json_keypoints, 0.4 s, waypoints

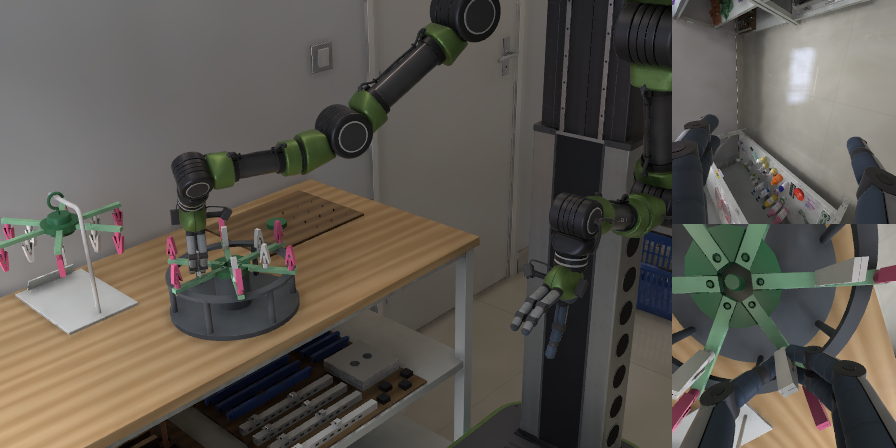R 683 -486 140, 8 5 -100, 45 89 8, 2, tips 0 -9 145, 12 10 146, -12 9 145. L 431 221 124, 71 0 -71, -71 0 -71, 126, tips 0 75 145, 12 -74 147, -12 -74 147. Base. Camera 1574 922 955, -62 -67 -41, -71 70 -5
{"right": {"points": [673.5, -491.3, 259.1, 677.7, -495.2, 138.8, 687.6, -475.9, 140.5], "thumb": [0.0, -9.3, 144.9], "index": [11.5, 10.1, 145.9], "middle": [-11.5, 8.9, 145.2]}, "left": {"points": [346.4, 219.9, 208.9, 379.6, 220.5, 72.4, 482.9, 220.6, 175.7], "thumb": [0.0, 75.2, 145.4], "index": [11.5, -74.1, 146.5], "middle": [-11.5, -74.1, 146.5]}, "base": [0.0, 0.0, 0.000]}

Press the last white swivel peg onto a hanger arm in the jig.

{"right": {"points": [672.8, -490.8, 245.3, 677.3, -494.0, 125.0, 686.3, -476.2, 126.6], "thumb": [0.0, -3.7, 143.1], "index": [11.5, 2.0, 143.0], "middle": [-11.5, 7.3, 144.5]}, "left": {"points": [346.3, 220.0, 208.9, 379.6, 220.5, 72.5, 482.8, 220.6, 175.8]}, "base": [-0.1, 0.0, 0.000]}
